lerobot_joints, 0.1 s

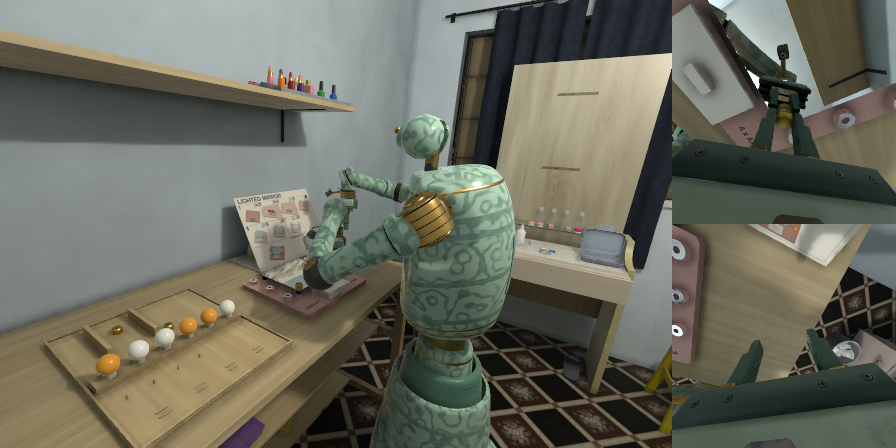R joints 80 62 -58 117 135 -134 81, 457 -305 144, 0 -1 -100, 34 -94 1, 62. L joints 65 4 -64 105 125 -160 -171, 415 -20 58, 1 0 -100, 59 -81 0, 23. Torso joints 232. Base. Camera 67 972 500, 31 -91 -26, -94 -34 5
{"right_j1.pos": 79.9, "right_j2.pos": 61.7, "right_j3.pos": -57.7, "right_j4.pos": 117.2, "right_j5.pos": 134.8, "right_j6.pos": -133.6, "right_j7.pos": 81.3, "right_grip.pos": 56, "left_j1.pos": 65.3, "left_j2.pos": 4.4, "left_j3.pos": -63.6, "left_j4.pos": 104.6, "left_j5.pos": 125.0, "left_j6.pos": -159.6, "left_j7.pos": -171.3, "left_grip.pos": 21, "t1.pos": 232.2, "forward.pos": 0.0, "left.pos": 0.0, "turn_left.pos": 0.0}

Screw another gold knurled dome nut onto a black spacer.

{"right_j1.pos": 79.9, "right_j2.pos": 61.7, "right_j3.pos": -57.7, "right_j4.pos": 117.2, "right_j5.pos": 134.8, "right_j6.pos": -133.6, "right_j7.pos": 81.4, "right_grip.pos": 56, "left_j1.pos": 68.2, "left_j2.pos": 5.8, "left_j3.pos": -66.6, "left_j4.pos": 104.7, "left_j5.pos": 121.3, "left_j6.pos": -151.7, "left_j7.pos": -156.1, "left_grip.pos": 33, "t1.pos": 232.1, "forward.pos": 0.0, "left.pos": 0.0, "turn_left.pos": 0.0}
